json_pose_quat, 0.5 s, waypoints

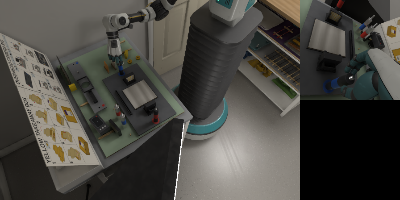R 506 -336 947, 0 -1 -100, 62 78 -1, 28, tips 15 25 124, 24 68 125, 7 68 125, -10 41 66, -22 39 59. Base. Camera 1028 409 1948, -38 -36 -85, -68 73 -1
{"arm": {"position": [0.506, -0.336, 0.947], "rotation": [0.001, 0.329, 0.944, -0.005], "gripper": 0.028, "thumb": [0.015, 0.025, 0.124], "index": [0.024, 0.068, 0.125], "middle": [0.007, 0.068, 0.125], "ring": [-0.010, 0.041, 0.066], "little": [-0.022, 0.039, 0.059]}, "base": [0.000, 0.000, 0.000]}

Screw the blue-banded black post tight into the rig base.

{"arm": {"position": [0.508, -0.335, 0.947], "rotation": [-0.001, 0.111, 0.994, 0.001], "gripper": 0.006, "thumb": [0.015, 0.031, 0.124], "index": [0.023, 0.065, 0.125], "middle": [0.007, 0.064, 0.124], "ring": [-0.010, 0.040, 0.065], "little": [-0.022, 0.040, 0.059]}}
